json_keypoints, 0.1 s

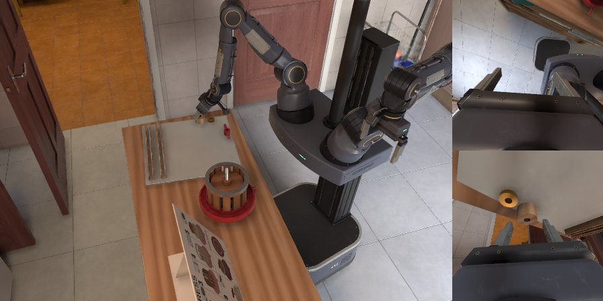R 360 -445 57, 22 -48 -85, 90 43 0, 63. L 180 359 404, 0 0 -100, 0 -100 0, 110. Base. Camera 1014 874 1233, -37 -62 -69, -85 52 0
{"right": {"points": [333.1, -387.3, 159.0, 322.4, -462.6, 57.3, 397.3, -426.9, 57.0]}, "left": {"points": [179.2, 359.9, 524.4, 179.6, 294.4, 404.7, 179.8, 424.4, 404.1]}, "base": [0.0, 0.0, 0.000]}

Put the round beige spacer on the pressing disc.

{"right": {"points": [333.6, -387.4, 138.4, 323.1, -462.7, 36.7, 398.0, -427.0, 36.4]}, "left": {"points": [179.6, 359.7, 524.5, 180.0, 294.1, 404.8, 180.1, 424.1, 404.2]}, "base": [-0.1, -0.1, 0.000]}
